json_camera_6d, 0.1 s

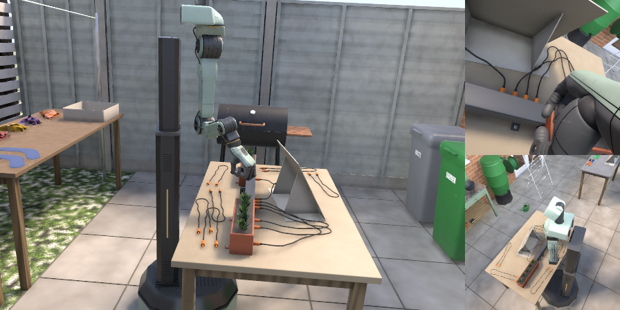R 38 112 1813, -25 89 38, 89 37 -28, 7, tips 22 37 128, 24 75 131, 7 52 89, -13 48 79. Base. Camera 803, 5 -95 -30
{"arm": {"position": [0.038, 0.112, 1.813], "rotation": [0.393, -0.267, 0.880, 0.886, 0.365, -0.285], "gripper": 0.007, "thumb": [0.022, 0.037, 0.128], "index": [0.024, 0.075, 0.131], "middle": [0.007, 0.052, 0.089], "ring": [-0.013, 0.048, 0.079]}, "base": [0.000, 0.000, 0.000]}

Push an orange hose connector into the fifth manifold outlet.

{"arm": {"position": [0.014, 0.114, 1.792], "rotation": [0.651, -0.204, 0.731, 0.734, 0.416, -0.538], "gripper": 0.008, "thumb": [0.021, 0.037, 0.129], "index": [0.024, 0.076, 0.131], "middle": [0.008, 0.052, 0.089], "ring": [-0.013, 0.049, 0.079]}, "base": [0.000, 0.000, -0.001]}
